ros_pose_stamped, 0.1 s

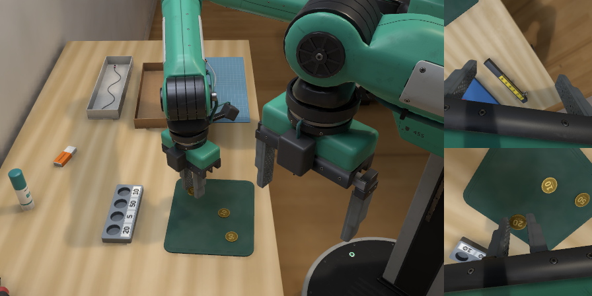R 491 -349 62, -1 1 -100, 0 100 1, 23. L 576 -55 304, 0 0 -100, 0 100 0, 110. Camera 905 127 688, -55 -53 -64, -69 72 0
right_pose: {position: {x: 0.4908, y: -0.3492, z: 0.0616}, orientation: {x: 0.000, y: -1.000, z: -0.005, w: 0.006}}
right_gripper: {position: 0.0231}
left_pose: {position: {x: 0.5760, y: -0.0553, z: 0.3039}, orientation: {x: 0.000, y: -1.000, z: -0.001, w: 0.001}}
left_gripper: {position: 0.1100}

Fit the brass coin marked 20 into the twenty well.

right_pose: {position: {x: 0.5389, y: -0.3672, z: 0.0653}, orientation: {x: -0.001, y: -1.000, z: -0.003, w: 0.003}}
right_gripper: {position: 0.0196}
left_pose: {position: {x: 0.5757, y: -0.0555, z: 0.3048}, orientation: {x: 0.000, y: -1.000, z: -0.001, w: 0.001}}
